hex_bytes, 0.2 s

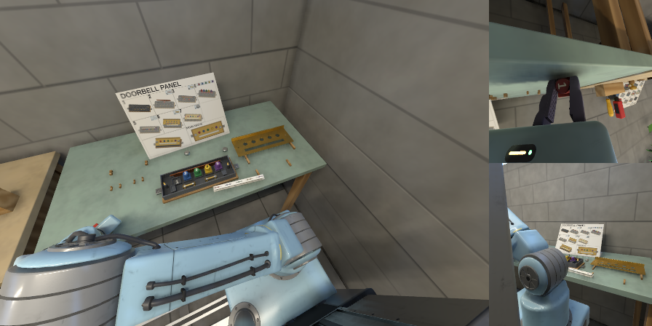R -507 598 146, -55 77 34, -53 0 -85, 19. Base. Camera 615, 0 79 61, 100 0 0

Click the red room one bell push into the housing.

7F48017F3800800800DB7800800800
